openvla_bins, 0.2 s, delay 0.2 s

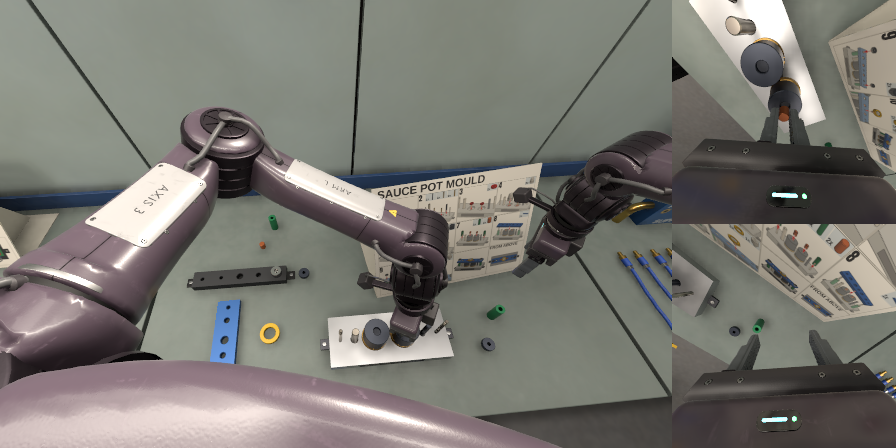R 420 77 621, 0 58 81, 63 -63 45, 71. L 155 212 594, 15 63 76, 46 -73 52, 15. Base. Camera 1583, 0 -58 -81

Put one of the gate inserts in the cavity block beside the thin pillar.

128 128 128 128 128 128 165 128 130 130 128 128 128 17 128 128 128
